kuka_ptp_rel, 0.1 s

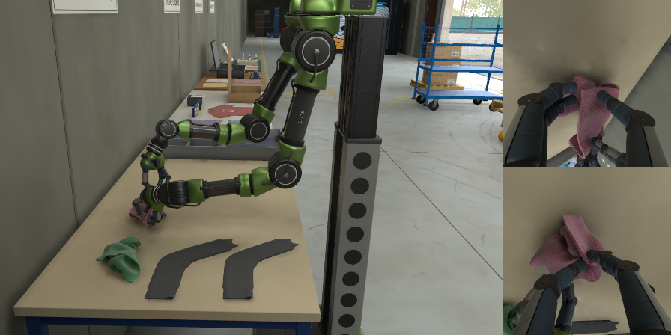R joints -21 23 77 12 -65 160, 617 7 919, -4 -4 -100, -77 -64 5, 8, tips 0 -7 146, 12 8 147, -12 29 147. L joints 2 5 78 71 -31 126, 632 115 863, 38 -50 -78, 86 -12 50, 29, tips 0 23 146, 12 -23 146, -12 -23 147. Torso joints 713. Base. Camera 254 1590 1556, 0 -95 -32, -100 -1 2

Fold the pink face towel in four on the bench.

R: GRIP(0.0)
L: GRIP(20.1)
L: SET_thumb({thumb_x 0.0, thumb_y -1.3, thumb_z 0.0})
L: SET_index({index_x 0.0, index_y 1.0, index_z 0.0})
L: SET_middle({middle_x 0.0, middle_y 1.2, middle_z 0.0})
